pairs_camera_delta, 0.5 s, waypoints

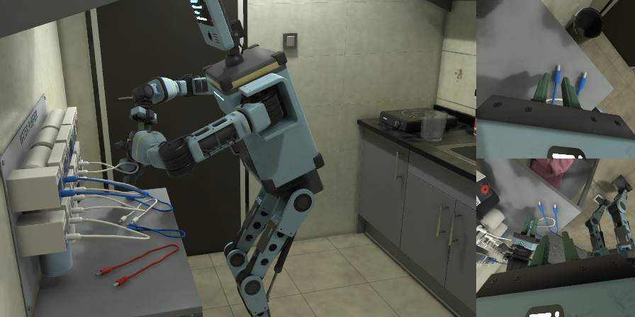R -389 -87 2040, 10 94 -33, 53 23 81, 26. L -420 96 1881, -32 77 55, 65 -25 72, 25. Base. Camera 1532, -1 -95 -31

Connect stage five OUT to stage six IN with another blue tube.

R: position x=+1 y=-1 z=+2 rotation rx=+0.1 ry=-0.1 rz=-0.1 | L: position x=+7 y=+60 z=+31 rotation rx=-3.7 ry=-1.1 rz=-4.6 | base forward=+0 left=+0 turn_left=+0.0
